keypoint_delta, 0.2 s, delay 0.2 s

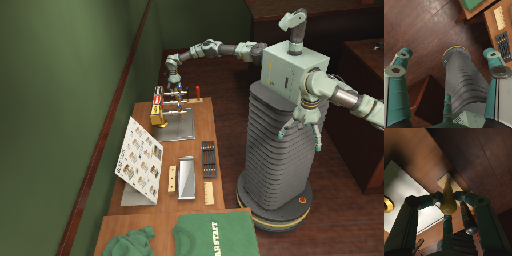R -207 1094 1719, 0 100 1, 94 0 35, 24, tips 0 -20 146, 18 10 146, -17 9 146. L 370 753 797, 0 100 0, -100 0 4, 142, tips 0 82 147, 71 -41 147, -71 -41 147. Base. Camera 1204, -5 65 76, 100 8 0

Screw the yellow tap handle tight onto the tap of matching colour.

R500499499514500506487500496t500508497i489494495m512494495 L500500500 B500500500
